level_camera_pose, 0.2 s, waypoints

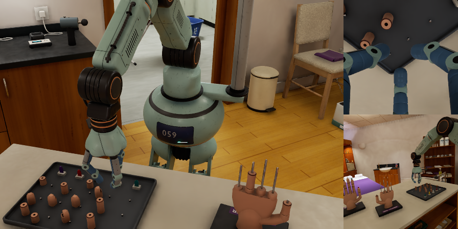R -148 560 696, 0 100 0, 100 0 6, 30, tips 0 -23 147, 19 11 146, -20 11 147. Base. Camera 684, 1 48 88, 100 -1 0
R463640424500600500600500506030t500500500i500500500m500500500 B500500500

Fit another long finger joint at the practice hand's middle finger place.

R456648425500600500600500504031i501500500m500500499 B500499500
